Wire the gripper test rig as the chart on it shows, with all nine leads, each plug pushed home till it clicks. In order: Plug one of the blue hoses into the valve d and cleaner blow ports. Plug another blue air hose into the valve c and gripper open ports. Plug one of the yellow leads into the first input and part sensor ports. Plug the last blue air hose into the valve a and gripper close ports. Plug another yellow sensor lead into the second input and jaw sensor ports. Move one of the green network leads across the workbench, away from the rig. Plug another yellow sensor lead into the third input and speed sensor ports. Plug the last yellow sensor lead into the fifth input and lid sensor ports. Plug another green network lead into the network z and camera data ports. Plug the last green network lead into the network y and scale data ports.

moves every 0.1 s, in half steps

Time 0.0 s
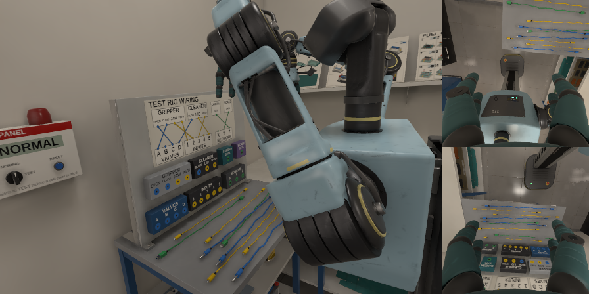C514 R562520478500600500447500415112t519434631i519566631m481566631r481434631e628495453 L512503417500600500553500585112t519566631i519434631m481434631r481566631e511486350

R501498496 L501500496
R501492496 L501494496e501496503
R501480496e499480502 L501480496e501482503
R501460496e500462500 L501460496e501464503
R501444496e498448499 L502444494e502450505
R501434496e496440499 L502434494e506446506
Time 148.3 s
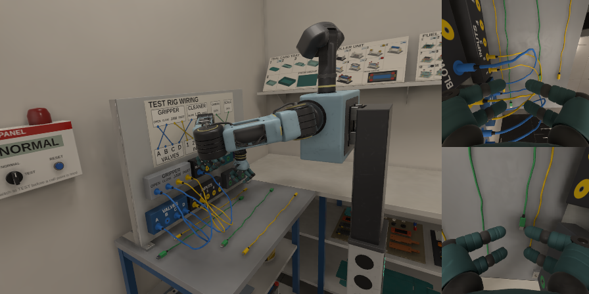C514 R519625555500600500413500550024t519480609i519520609m481520609r481480610e593562576 L482587502500600500577500436025t519520609i519480609m481480609r481521609e491538426

R503528516500530500500
R501516509 L503498499
R502508505
hold
hold
hold
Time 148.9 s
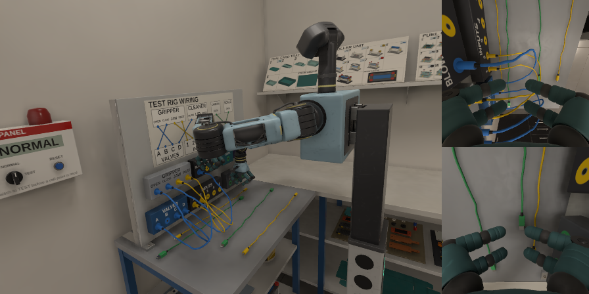C514 R519629558500600500420500561024t519480609i519520609m481520609r481480610e593564575 L482587502500600499580499439025t519520609i519480609m481480609r481521609e491537427

R499516496
R496536494
R491566488
R486584487
R482592490
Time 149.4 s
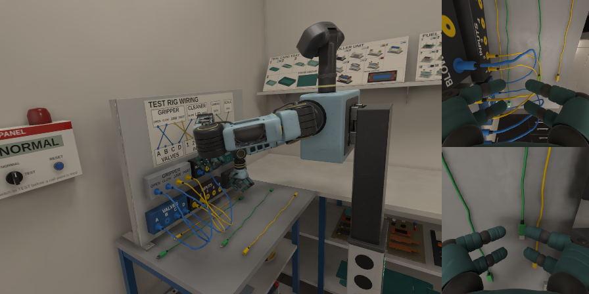C514 R517639556501600500420501561024t519480609i519520609m481520609r481480610e591566571 L482587502500600499579499439025t519520609i519480609m481480609r481521609e491537427

R482586496
R484570503
R488556509
R490540509
R495530507
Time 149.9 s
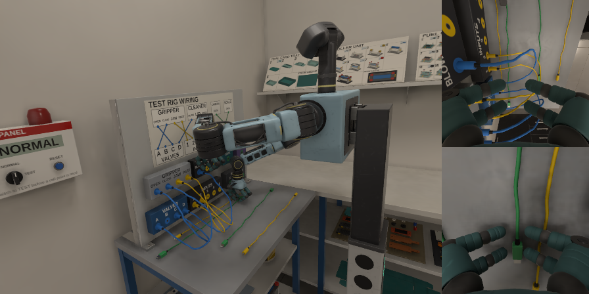C514 R514652557501600500420501561024t519480609i519520609m481520609r481480610e586570562 L482587502500600499579499439025t519520609i519480609m481480609r481521609e491537427

R497518503
hold
R502504501
hold
hold
R502506501t500505500i500495500m500495500r500505500
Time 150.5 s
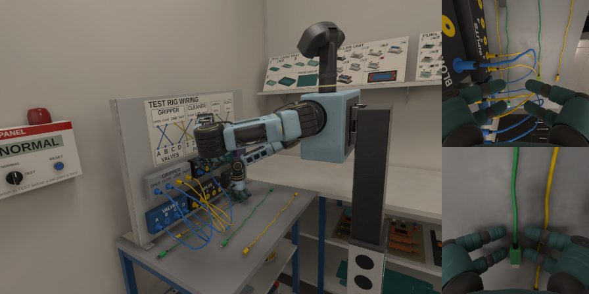C514 R513654557500600500420500560023t519480609i519520609m481520609r481480609e584570560 L482587502500600499579499439025t519520609i519480609m481480609r481521609e491537427

hold
R502508501500502500500t500505500
Rt500504501i500496501m500496501r500504501
R504506499t500504501i500496501m500498501r500500501
Rt500504501i500496501m500501501
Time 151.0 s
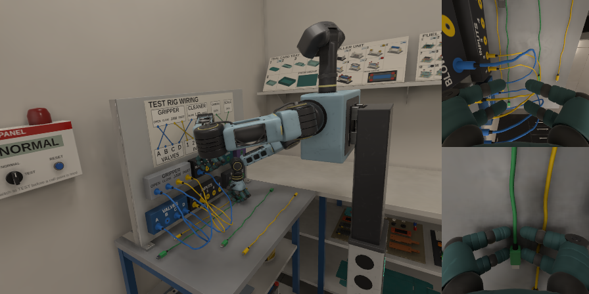C514 R513654557500600500421500561011t519487609i519514608m481515609r481485609e584570560 L482587502500600499579499439025t519520609i519480609m481480609r481521609e491537427

Rt500505500i500495500
Rt500505500i500495500
Rt500504501i500496501
Rt500501501i500498501r500499501
R504506501500500500500t500505496i500492494m500491495r500508495
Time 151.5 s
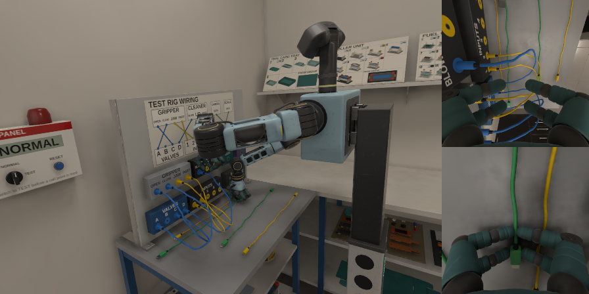C514 R513654557500600500421500561001t519492609i519510609m481516609r481485609e584570560 L482587502500600499579499439025t519520609i519480609m481480609r481521609e491537427

Rt500510491i500484486m500483487r500517487
Rt500514487i500480480m500479481r500521481
R506502500m500480483r500519483
R510486495t500513489i500481482
R515468493i500482483m500481484
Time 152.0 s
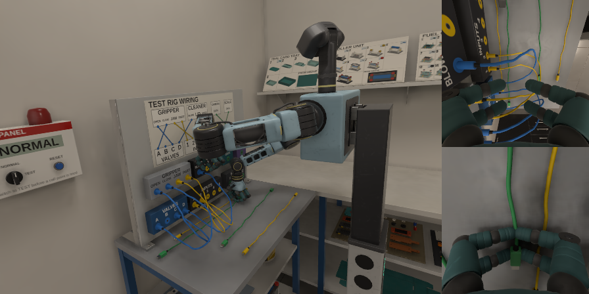C514 R513654557500600500421500561000t519494607i519506606m481513607r481488607e585570560 L482587502500600499579499439025t519520609i519480609m481480609r481521609e491537427

R517450487t500511491i500483485r500519484
R516444484
R513458486i500483484
hold
Rt500512490
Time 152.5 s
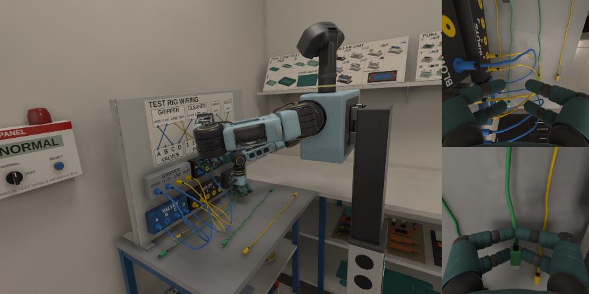C514 R516646555500600500421499561000t519494607i519506607m481513607r481488607e589570566 L482587502500600499579499439025t519520609i519480609m481480609r481521609e491537427

R503496499
hold
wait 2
R517498519e511494517 L515508518
R533498539e527494533 L527520537
R548496561e546494546 L547536567
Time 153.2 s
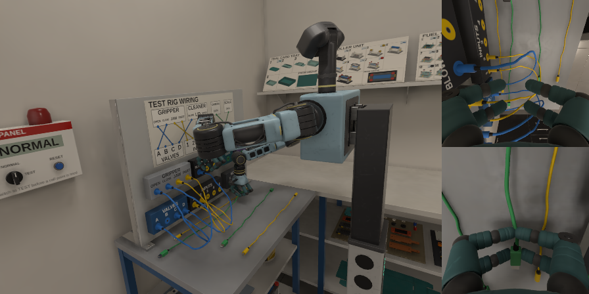C514 R517645556500600500421500561000t519494607i519506607m481513607r481488607e590569569 L483588504500600499580499439025t519520609i519480609m481480609r481521609e491538429

R561496574m500480483e554494551 L560548589
R565496582 L570554603502500501500
R568498583 L573558606
R567498581 L575560607
R567496581r500519483 L574562604
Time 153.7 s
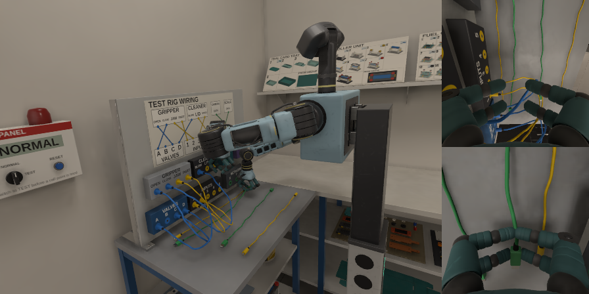C514 R529645572500600500421500561000t519494607i519506607m481513607r481488607e603568579 L495599524501600499580499439025t519520609i519480609m481480609r481521609e493543447

R567496583 L569574598
R567496583 L561590585
R567496581 L544608562e544542568
R567496581 L529618538
R565496580 L514608515
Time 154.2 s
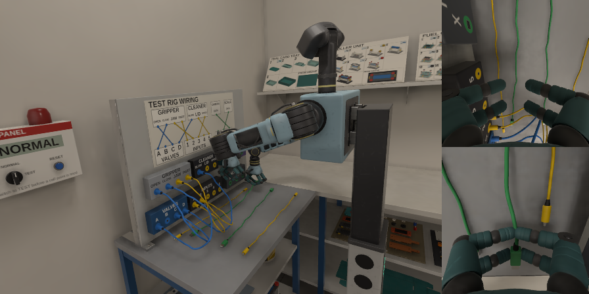C514 R542644589500600500421500561000t519494607i519506607m481513607r481488607e615565585 L506617540501600499580498440025t519520609i519480609m481480609r481521609e501551465

R563496579 L505586504
R563494579e542478519 L501554498
R565494580e540476518 L501528498504500501500
R565494580
R565494580
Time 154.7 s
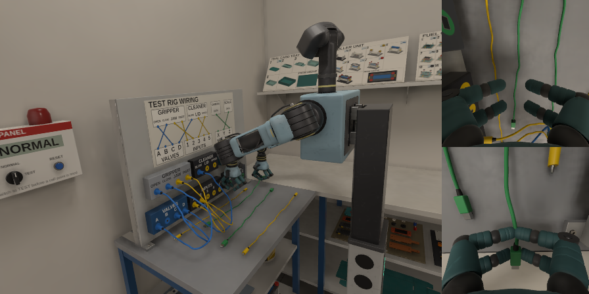C514 R555644606500600500421500561000t519494607i519506607m481513607r481488607e625561589 L507629541500600500580500439025t519520609i519480609m481480609r481521609e504556466

R565494580
R565496580
R565496580
R565496580
R565494580
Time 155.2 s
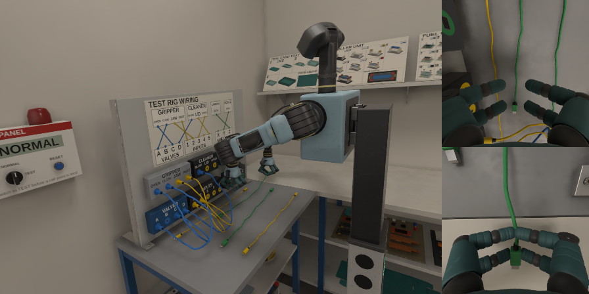C514 R567643622500600500421500561000t519494607i519506606m481513607r481488607e631558591 L507629541500600500580500439025t519520609i519480609m481480609r481521609e504556466

R565494580
R565494580
R564496577
R559496569i500483484
R550496558
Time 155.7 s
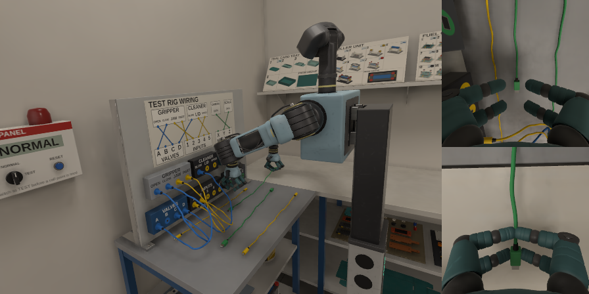C514 R580643639500600499421500561000t519494607i519506606m481513608r481488607e632557591 L507629541500600500580500439025t519520609i519480609m481480609r481521609e504556466

R534496537
hold
hold
hold
hold
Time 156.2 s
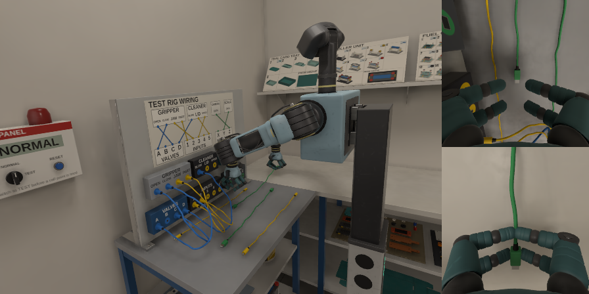C514 R584643644500600500421500561000t519494607i519506606m481513608r481488607e632557591 L507629541500600500580500439025t519520609i519480609m481480609r481521609e504556466

hold
L501498496
R499496496
R498496495
hold
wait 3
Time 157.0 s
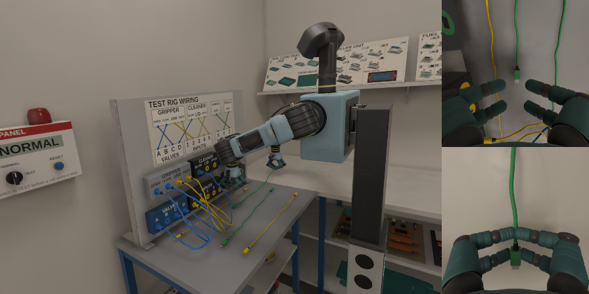C514 R584642644500600500421500561000t519494607i519506606m481513608r481488607e632557591 L507629541500600500580500439025t519520609i519480609m481480609r481521609e504556466

L504522501
L509550505
L516584510
L519604511
L516604508
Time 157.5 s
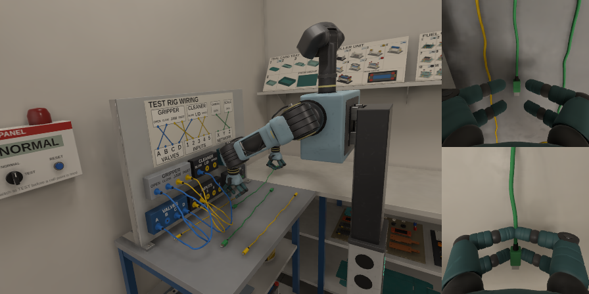C514 R584642644500600500421500561000t519494607i519506606m481513608r481488607e632557591 L509642543501600500580499440025t519520609i519480609m481480609r481521609e509561469

L509592503
L504568499501500503500
L503550497
L501528496
hold
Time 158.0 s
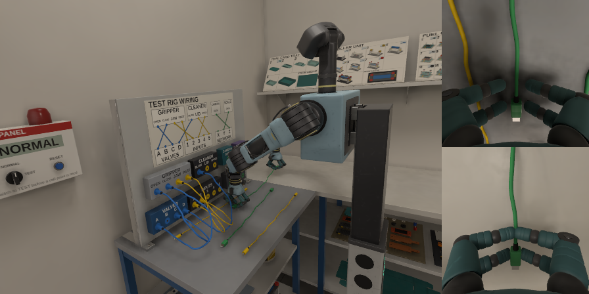C514 R584642644500600500421500561000t519494607i519506606m481513608r481488607e632557591 L510654544500600500580500440024t519520609i519480609m481480609r481520609e517567474

hold
hold
hold
L499506496t500495500i500505500m500505500r500495500
hold
L499508496m500505500
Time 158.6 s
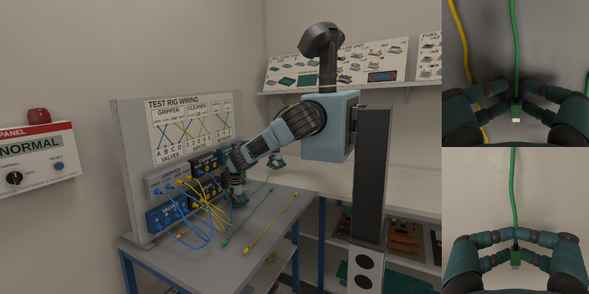C514 R584642644500600500421500561000t519494607i519506606m481513608r481488607e631557591 L510654544499600500580501440016t519516608i519484608m481484608r481516608e517567474

Lt500496501i500504501m500504501r500496501
Lt500496501i500504501m500504501r500496501
Lt500496501i500504501m500499501r500501501
Lt500496501i500504501
Lt500496501i500504501
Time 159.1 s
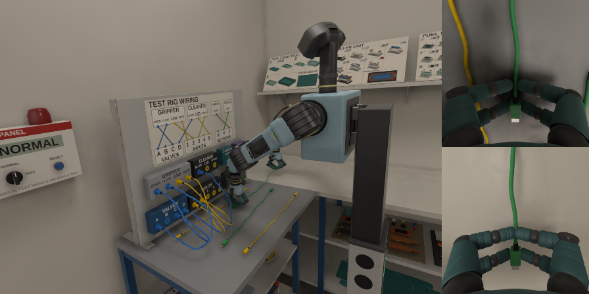C514 R584642644500600500421500561000t519494607i519506606m481513608r481488607e631557591 L510654544499600500580501440004t519510608i519490608m481485608r481515608e517567474

L501506496t500496501i500504501
Lt500496501i500504501
Lt500499501i500500501
Lt500495496i500508494m500509495r500491495
Lt500490491i500516486m500517487r500483487
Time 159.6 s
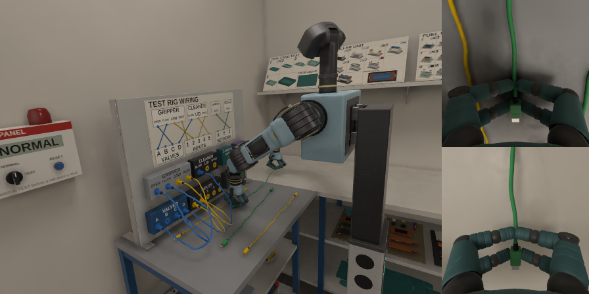C514 R584642644500600500421500561000t519494607i519506606m481513608r481488607e631557591 L510654544500600500580501440001t519508608i519491608m481487608r481514608e517567474

L499504496t500487487i500521480m500521481r500479481
L499492496t500487489i500520482m500519483r500481483e497490503
L499476496r500481484e485484499
L501452498i500518483m500518484
L503438499
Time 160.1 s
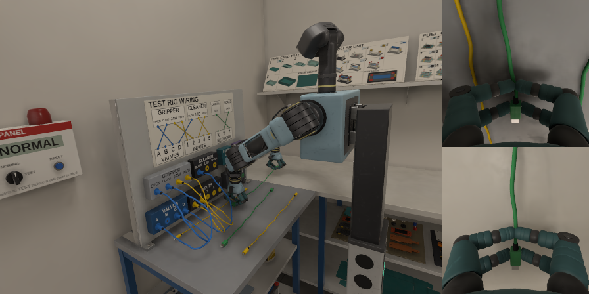C514 R584642644500600500421500561000t519494607i519506606m481513608r481488607e631557591 L510650544499600500580501439000t519507607i519492607m481488607r481513607e515565473

L504436499
L504446499
L502464501
hold
L501492498
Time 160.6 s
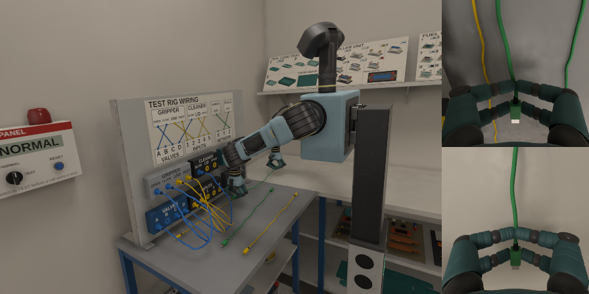C514 R584642644500600500421500561000t519494607i519506606m481513608r481488607e631557591 L510642544499600500580501440000t519507607i519492607m481488607r481513607e511561471

hold
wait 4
L499500496
L498500493
hold
L499500496
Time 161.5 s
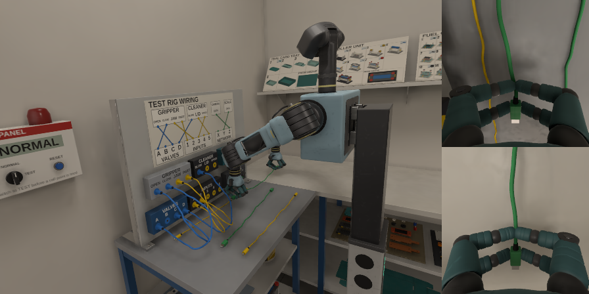C514 R584642644500600500421500561000t519494607i519506606m481513608r481488607e632557591 L510642544499600500580500440000t519506607i519493607m481488607r481513607e510561471

hold
hold
Li500517484m500519484
hold
R501498485 L501498485
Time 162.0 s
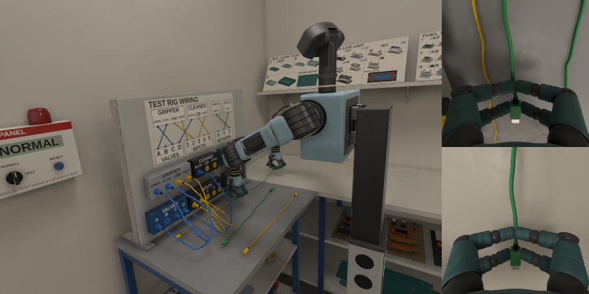C514 R584642644500600500421500561000t519494607i519506606m481513608r481488607e632557591 L510642544499600500580500440000t519505607i519494606m481488607r481513607e510561471

R502498465 L500498464
R502498433 L500498432
R503496399500498500500e566478500 L499498398
R504496374e570472499 L502498374
R504496360 L501500356e447490378
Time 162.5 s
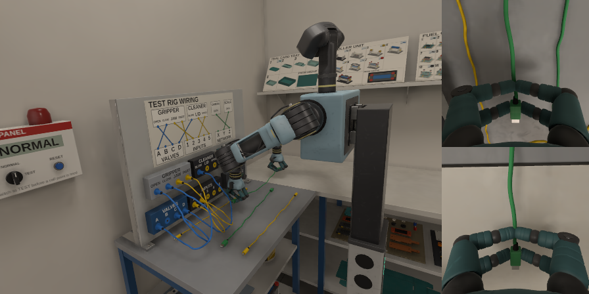C514 R584642631500600501420499561000t519494607i519506606m481513608r481488607e641554592 L510642531499600501580501439000t519505607i519494606m481488607r481513607e503562458

R505498351 L501500352499498497500
R505498353 L501500352
R505498351497498501500 L503500353
R505498353 L503500353
R505498353 L501500352
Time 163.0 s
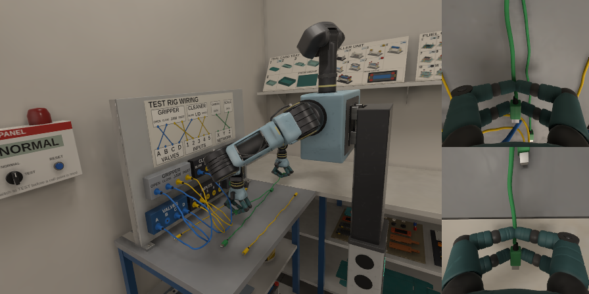C514 R585642603500600501420499560000t519494607i519506606m481513608r481488607e651550590 L510642502499600501580501440000t519505607i519494606m481488607r481513607e497559432

R505498353 L501500352
R503498353 L501502352e511458377
R503498353498498499500 L501502352
R505498353 L503500353
R504498355 L502500355
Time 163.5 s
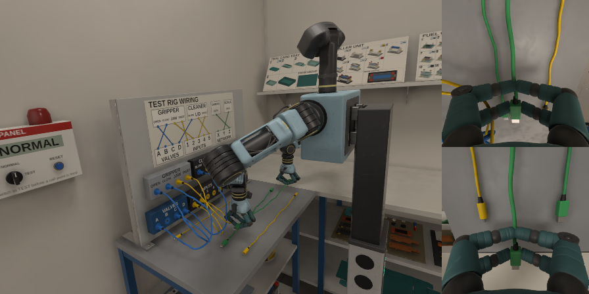C514 R586642574500600501419499559000t519494607i519506606m481513608r481488607e653553589 L511642473500600501580501440000t519506607i519494606m481488607r481513607e500551406

R504498355 L502500355
R503498357 L502500355
R503498357 L502500355
R505500358498498499500e458566475 L502500355
R504514374e457566470 L502512372
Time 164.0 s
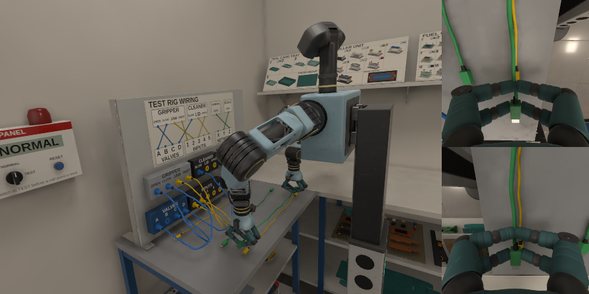C514 R587642545500600500419500559000t519494607i519506606m481513608r481488607e647564585 L511642444500600501580500440000t519506607i519494606m481488607r481513607e511538385

R504542408e464558469 L503542406
R502562446e476546471 L503562444
R502564475e486532478 L502564475
R503548492499500502500 L501548492
R503528499 L501526498
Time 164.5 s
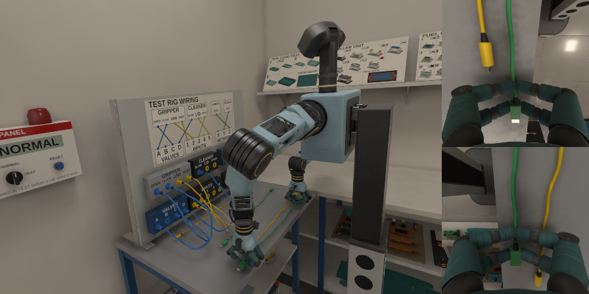C514 R587652533501600500419500558000t519494607i519506606m481513608r481488607e642573580 L511652432500600500580500440000t519505607i519494606m481488607r481513607e513538383

R504512499
hold
hold
hold
hold
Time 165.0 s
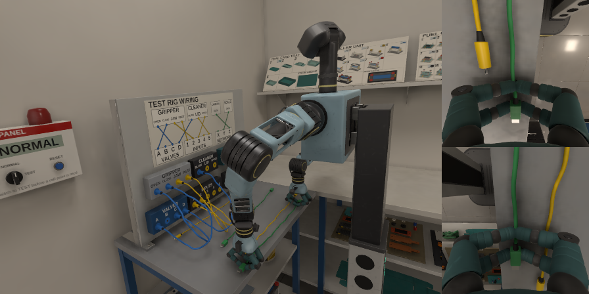C514 R587653533500600500419500558000t519494607i519506606m481513608r481488607e642574580 L511653432500600500580500440000t519505607i519494606m481488607r481513607e513539384

hold
L504498501
R503500503
L503498503
R503500503
hold
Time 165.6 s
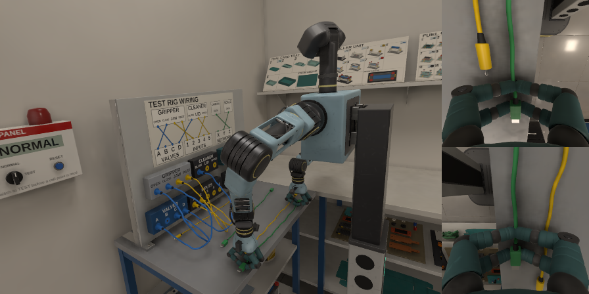C514 R587653533500600500419500558000t519494607i519506607m481513608r481488607e642573580 L511653432500600500580500440000t519505607i519494606m481488607r481513607e513539384

hold
L503500499
hold
Rt500508493i500487488m500484487r500516487 Lt500493493i500512489m500515487r500484488
Rt500497499i500500497m500494496r500505496 L503498499t500503499i500500498m500505496r500495496
Rt500488502i500512502m500505501r500495501 Lt500513502i500488502m500494501r500505501
Rt500486502i500515502m500507501r500492501 Lt500514503i500485503m500492502r500507502
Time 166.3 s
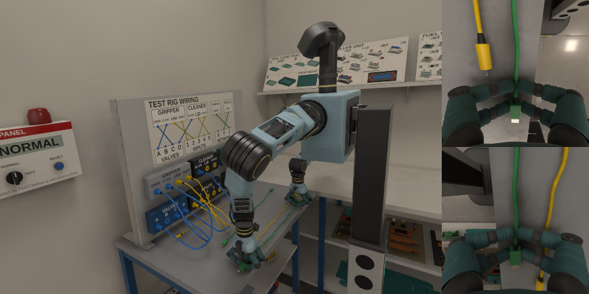C514 R587653533500600500419500558007t519488608i519511607m481515608r481485608e642573580 L511653432500600500580500440008t519513607i519489607m481485608r481515608e513539384

Rt500487502i500515502m500508501r500492501 Lt500513503i500485503m500492502r500507502
Rt500495501i500508502m500505501 Lt500505501i500493501m500495501
Ri500502500m500502500r500499500 Lt500501500m500499500r500502500
Ri500499500 Li500501500
Rm500499500r500501500 Lt500499500i500501500r500499500
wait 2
R502498501 L502498501
R502482501 L502482501
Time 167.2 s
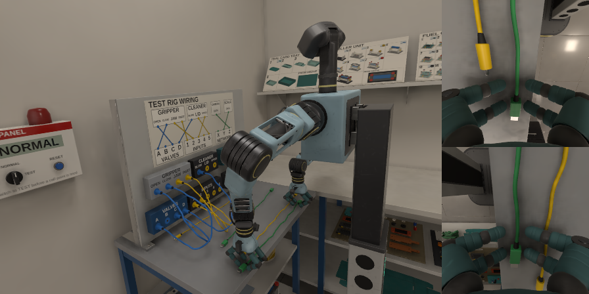C514 R587653533500600500419500558024t519480609i519520609m481520609r481480609e642573580 L511653432500600500580500440024t519520609i519480609m481480609r481520609e513539384

R504462501 L501462498
R507432505 L498430493
R511408510 L494406487
R512404513 L492402487
R512416513 L494416487
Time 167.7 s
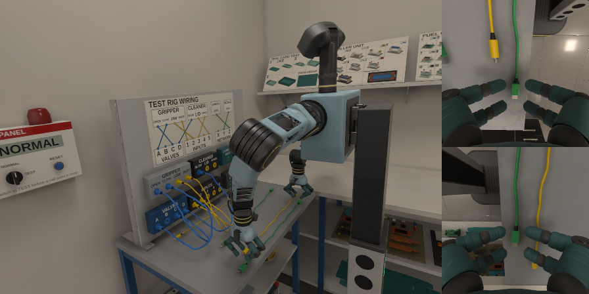C514 R588640535499600500419500558024t519480609i519520609m481520609r481480609e645568583 L510640431500600500580500440024t519520609i519480609m481480609r481520609e519530378

R507444509 L496444492
hold
hold
L501496498
hold
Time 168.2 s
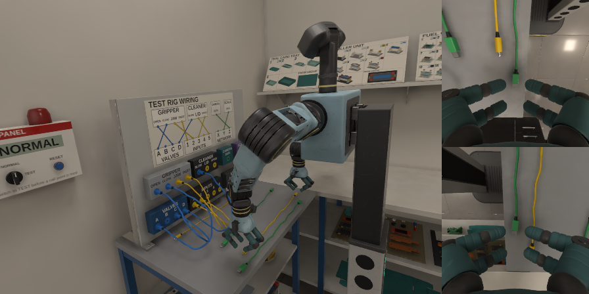C514 R589633536500600500419500558024t519480609i519520609m481520609r481480609e646565585 L509633430500600500580500440024t519520609i519480609m481480609r481520609e523526376

L503498499
R496500505t500493503i500507503m500507503r500493503 L502490501
R481500519t500481513i500520516m500521516r500480516 L501470503
R457500538t500472521i500530522m500531522r500470522 L499446515e523488489
R431500559499500497500t500462517i500539517m500539517r500461517 L498428544
